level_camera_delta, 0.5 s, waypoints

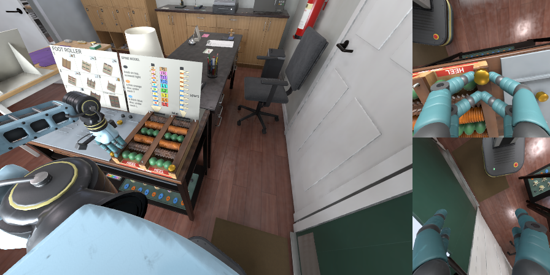R 397 286 -21, 0 100 0, -74 0 67, 112, tips 19 -66 131, 19 66 131, -19 66 131, -19 -66 131. L -362 479 353, -1 100 0, -90 -1 43, 19, tips 18 18 130, 19 -17 130, -19 -5 126, -19 5 126. Base. Head 33 49. Camera 550, 0 75 66, 100 0 0

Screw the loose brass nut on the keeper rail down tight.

R500500500i500500500 L510499480500648500485t500480492i500529485m500516491r500484491 B500500500
